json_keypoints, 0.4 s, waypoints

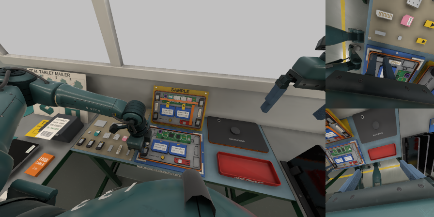R 387 -256 1058, 0 0 -100, 0 -100 0, 110. L 341 154 799, 0 1 -100, 100 0 0, 18. Base. Head 12 43. Camera 110 17 1267, 71 15 -69, 21 -98 0
{"right": {"points": [386.5, -255.8, 1178.2, 386.6, -190.7, 1058.3, 386.5, -320.7, 1058.2]}, "left": {"points": [341.5, 153.1, 919.3, 360.5, 153.9, 799.3, 322.4, 154.0, 799.3]}, "base": [0.0, 0.0, 0.000], "head": [0.209, 0.758]}

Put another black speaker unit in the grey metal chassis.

{"right": {"points": [386.3, -255.3, 1178.4, 386.4, -190.3, 1058.4, 386.4, -320.3, 1058.3]}, "left": {"points": [332.5, 301.1, 928.8, 366.5, 301.9, 808.7, 298.4, 302.0, 808.8]}}
